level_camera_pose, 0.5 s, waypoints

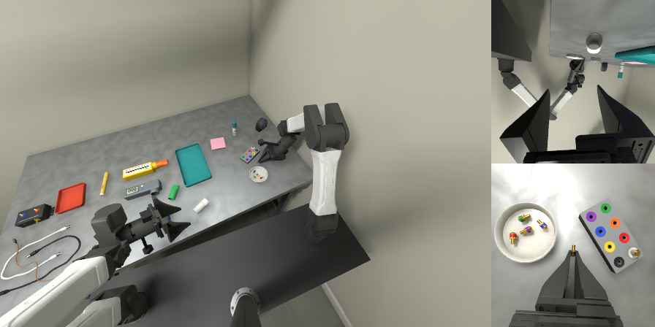R 75 681 481, -49 86 -13, -25 0 97, 8. L -223 591 172, 75 31 58, -65 20 74, 75. Camera 695, 0 83 56, 100 0 0
R519670370451586487475500597008 L444648293575531558435520574075

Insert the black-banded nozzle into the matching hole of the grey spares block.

R518662372456589495458484589003
